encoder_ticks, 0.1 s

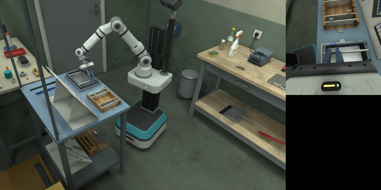R joints 42 33 101 -141 -73 -138, 499 -222 64, 18 64 -74, 96 -27 0, 15. Torso joints 425. Base. Camera 1565 912 1071, -68 -41 -60, -56 83 7
2532,2423,3197,439,1221,483,15,425,0,0,2048

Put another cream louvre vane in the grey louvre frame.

2531,2428,3198,440,1225,479,0,425,0,0,2048
